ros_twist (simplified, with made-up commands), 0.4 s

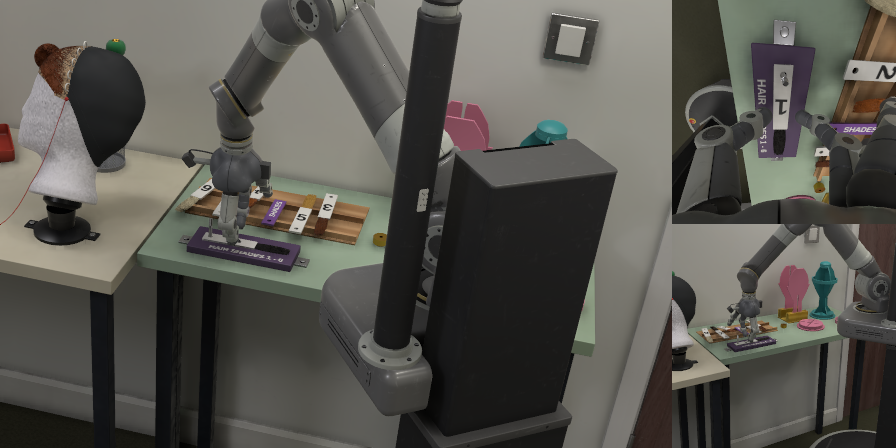R 556 167 54, 6 -7 -100, 82 -57 8, 31, tips 0 -28 176, 30 122 159, 0 26 178, -30 122 159. Base. Camera -1078 771 1059, 78 -39 -49, -40 -91 9

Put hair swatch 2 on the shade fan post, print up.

twist: {linear: {x: 0.095, y: -0.026, z: 0.022}, angular: {x: 0.00, y: -0.02, z: 0.84}}
gripper: {position: 0.031}
thumb: {thumb_x: 0.000, thumb_y: 0.000, thumb_z: 0.000}
index: {index_x: 0.000, index_y: 0.000, index_z: 0.000}
middle: {middle_x: 0.000, middle_y: 0.000, middle_z: 0.000}
ring: {ring_x: 0.000, ring_y: 0.000, ring_z: 0.000}
cmd_vel: {linear: {x: 0.000, y: 0.000}, angular: {z: 0.000}}
